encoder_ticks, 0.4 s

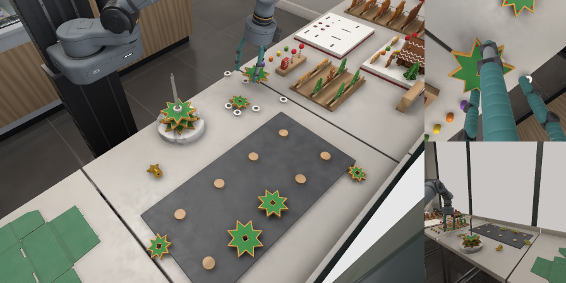R joints -48 7 51 64 -23 85 17, 488 411 59, -10 -6 -99, -1 -100 6, 80. Torso joints 710. Base. Camera 1048 -295 725, -48 42 -77, 69 72 -3
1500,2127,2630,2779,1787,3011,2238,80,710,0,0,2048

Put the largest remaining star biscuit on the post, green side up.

1524,2171,2444,2963,1781,2995,2134,77,710,0,0,2048
